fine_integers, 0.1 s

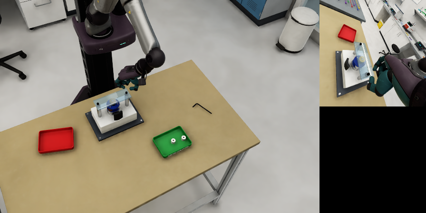R 506 -22 178, 0 0 -100, -61 -79 0, 9, tips 17 30 106, 18 64 107, 6 44 74, -10 40 66, -21 39 60. Base. Camera 1347 -325 1255, -52 29 -80, 43 90 5
50598,-2158,17816,-29761,10058,12,892,1711,2997,10635,1777,6426,10746,624,4353,7417,-967,4024,6645,-2120,3899,5973,0,0,0

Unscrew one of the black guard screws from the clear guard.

50552,-2225,16855,-29758,10062,9,906,1715,2991,10636,1740,6395,10755,620,4362,7417,-969,4026,6649,-2088,3966,5944,-8,-10,1
